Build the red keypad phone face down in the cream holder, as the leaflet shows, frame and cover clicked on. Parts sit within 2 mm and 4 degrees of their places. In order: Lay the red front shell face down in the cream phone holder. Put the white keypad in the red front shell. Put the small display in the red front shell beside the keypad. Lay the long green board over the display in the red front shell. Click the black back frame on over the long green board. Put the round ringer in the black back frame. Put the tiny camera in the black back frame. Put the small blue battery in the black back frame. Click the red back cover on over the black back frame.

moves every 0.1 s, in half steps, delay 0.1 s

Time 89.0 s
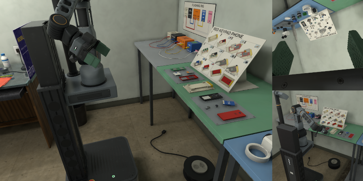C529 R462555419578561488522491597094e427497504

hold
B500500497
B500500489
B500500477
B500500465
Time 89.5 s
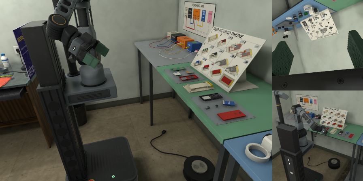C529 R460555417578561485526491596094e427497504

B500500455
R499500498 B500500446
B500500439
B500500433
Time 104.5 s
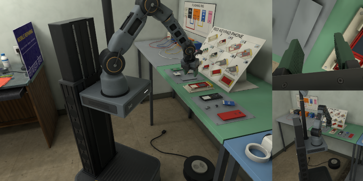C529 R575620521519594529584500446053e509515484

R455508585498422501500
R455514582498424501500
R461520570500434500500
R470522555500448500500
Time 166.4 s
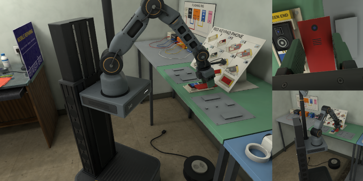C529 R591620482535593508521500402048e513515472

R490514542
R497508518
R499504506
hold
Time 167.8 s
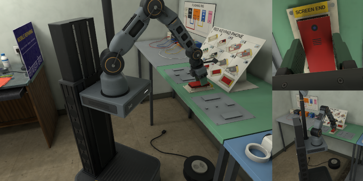C529 R588624495535593508521500402048e514517477

R500518500
R500524500
R500528500
R500528500
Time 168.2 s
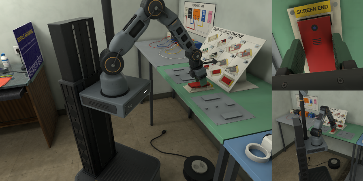C529 R588626495535593508521500402048e515518477

R500528500
hold
R500520500
R500514500
R500506500
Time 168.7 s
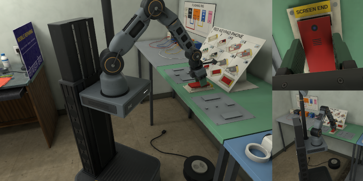C529 R588626495535593508521500402048e515518477

R500498500
R500494500
hold
R500498500
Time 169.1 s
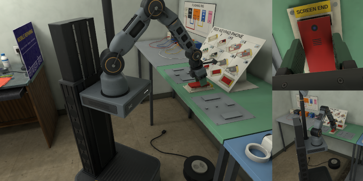C529 R588625495535593508521501402048e514517477

R500502500
hold
R500502500500500500510
R500500500500500500508
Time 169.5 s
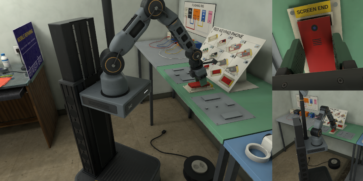C529 R588625495535593508521501402048e514517477

R500500500
hold
hold
hold
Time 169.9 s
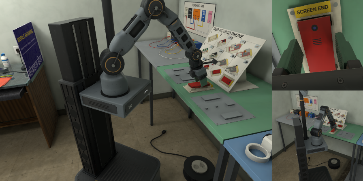C529 R588625495535593508521501402056e514517477

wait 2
R500486500
R500472500500500500538
R499472498
R496480498
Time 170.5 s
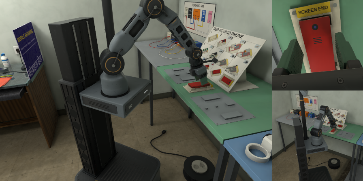C529 R588622495535593508521501402058e512515477

R488480497
R475474497
R458464495
R447458491
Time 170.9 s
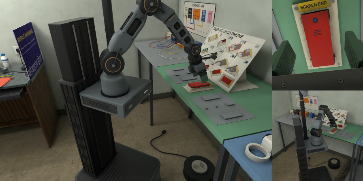C529 R584616494535593508521501402093e505510476

R443456489
R446460490
R459470494
R475482497
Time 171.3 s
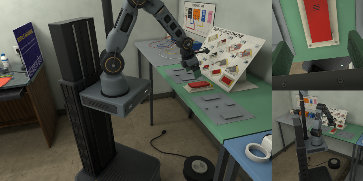C529 R572607492535593508521500402094e493503473

R489492499
hold
hold
hold
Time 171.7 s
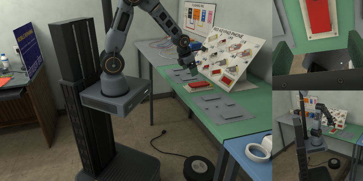C529 R569605492535593508521501402094e491502472

hold
hold
hold
hold
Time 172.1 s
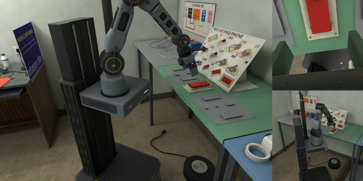C529 R569605492535593508521501402094e491502472

hold
hold
hold
hold
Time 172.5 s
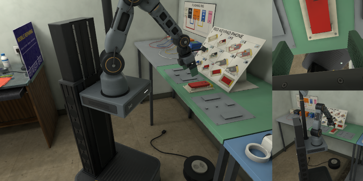C529 R569605492535593508521501402094e491502472

done
